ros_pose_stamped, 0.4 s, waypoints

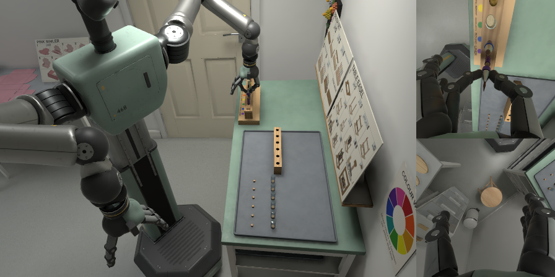R 488 -273 424, 0 0 -100, 0 100 0, 126, tips 0 -75 145, 23 74 147, 0 74 147, -23 74 147. L 96 595 188, -6 -4 -100, 79 61 -7, 7, tips 0 14 144, 23 -78 144, 0 -11 146, -23 -78 145. Base. Camera 932 -333 1114, -57 43 -70, 69 71 -12
right_pose: {position: {x: 0.4883, y: -0.2730, z: 0.4238}, orientation: {x: 0.000, y: -1.000, z: 0.000, w: 0.001}}
right_gripper: {position: 0.1261}
right_thumb: {thumb_x: 0.0000, thumb_y: -0.0753, thumb_z: 0.1451}
right_index: {index_x: 0.0230, index_y: 0.0736, index_z: 0.1467}
right_middle: {middle_x: 0.0000, middle_y: 0.0736, middle_z: 0.1467}
right_ring: {ring_x: -0.0230, ring_y: 0.0736, ring_z: 0.1467}
left_pose: {position: {x: 0.0962, y: 0.5950, z: 0.1880}, orientation: {x: -0.440, y: -0.897, z: 0.032, w: 0.020}}
left_gripper: {position: 0.0074}
left_thumb: {thumb_x: 0.0000, thumb_y: 0.0137, thumb_z: 0.1442}
left_index: {index_x: 0.0230, index_y: -0.0783, index_z: 0.1445}
left_middle: {middle_x: 0.0000, middle_y: -0.0114, middle_z: 0.1460}
left_ring: {ring_x: -0.0230, ring_y: -0.0784, ring_z: 0.1446}
base: {forward: 0.0000, left: 0.0000, turn_left: 0.000}

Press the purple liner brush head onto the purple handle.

right_pose: {position: {x: 0.4882, y: -0.2728, z: 0.4238}, orientation: {x: 0.000, y: -1.000, z: 0.000, w: 0.001}}
left_pose: {position: {x: 0.0974, y: 0.5954, z: 0.1733}, orientation: {x: -0.444, y: -0.895, z: 0.035, w: 0.018}}
left_gripper: {position: 0.0000}
left_thumb: {thumb_x: 0.0000, thumb_y: -0.0057, thumb_z: 0.1348}
left_index: {index_x: 0.0230, index_y: -0.0791, index_z: 0.1445}
left_middle: {middle_x: 0.0000, middle_y: 0.0195, middle_z: 0.1281}
left_ring: {ring_x: -0.0230, ring_y: -0.0785, ring_z: 0.1445}
base: {forward: -0.0003, left: 0.0002, turn_left: 0.000}
